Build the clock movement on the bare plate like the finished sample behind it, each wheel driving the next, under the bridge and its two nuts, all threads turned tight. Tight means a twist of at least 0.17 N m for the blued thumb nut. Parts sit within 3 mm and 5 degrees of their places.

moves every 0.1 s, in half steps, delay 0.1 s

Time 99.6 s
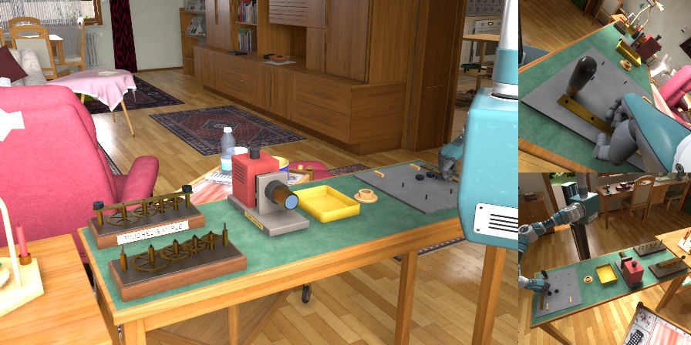C520 R643638607500600500409500458017t517525606i517569607m506543574r490540566l479539560e675568543

R499498497
hold
Ri500501502
hold
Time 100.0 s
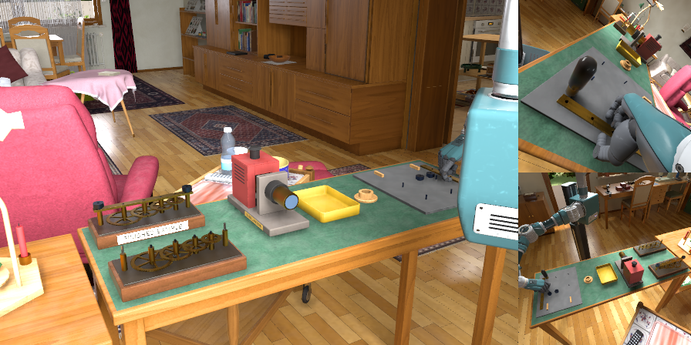C520 R643638607500600500409500458017t517525606i517569607m506543574r490540566l479539560e675568543

hold
Ri499501501
Rt500505500i500495500
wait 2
Rt500502500i500495500
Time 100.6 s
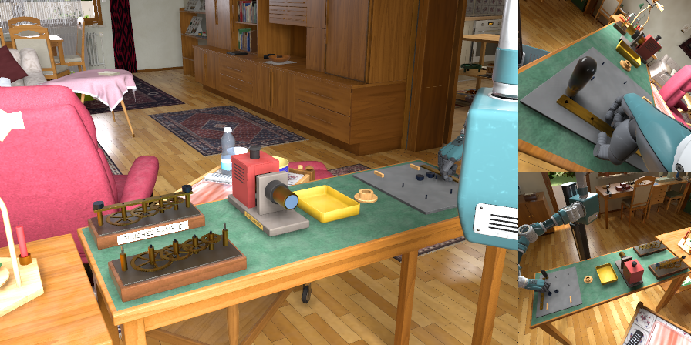C520 R643638607500600500409500458011t517529606i518565607m506543574r490540566l479539560e675568543

Ri500496500
Rt500502500i500496500
Rt500503500i500496500
R499500497t500499500i500496500
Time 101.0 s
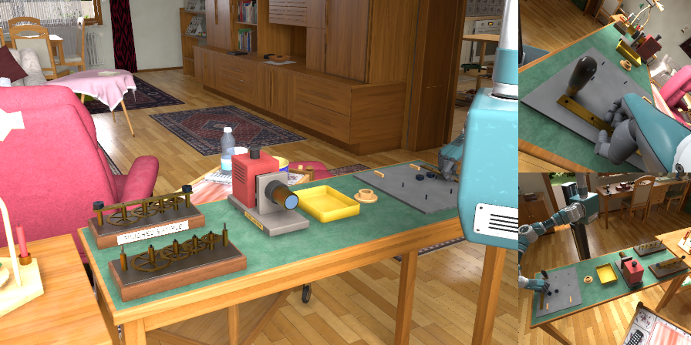C520 R643638607500600500409500458007t517530606i518561607m506543574r490540566l479539560e675568543

R499502497t500500499i500499500
Rt501503498i501497498m500500498r500500498l500500499
Rm500500497r500500497l500500498
Rt500504499m500500497l500500497
Rt500504499i500496499m500500497r500500497
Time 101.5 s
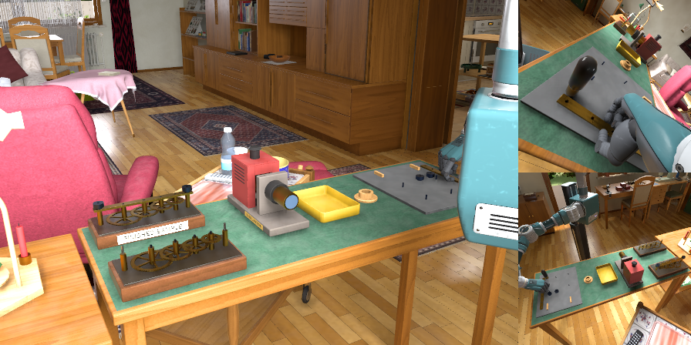C520 R643638607500600500409500458005t518532606i518561607m506543572r490540564l479539558e675568543

R498502496i500495498m500500497l500501498
Rt501505498i501494498m500500497r500501498l500501498
hold
Rt501506497i502493497m500501498r500501498l500501498
hold
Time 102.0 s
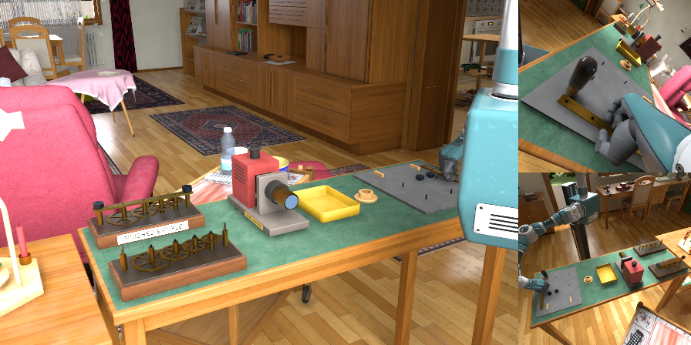C520 R643638607500600501409500458005t518532606i519561607m506544567r490541560l478541554e675568543

Rt500507496i501492496m500501498r500501497l500501498
hold
Rt500508496i501491496m500500497r500501498l500500498
hold
R499500494t501509496i502490496r500501498
R502500489
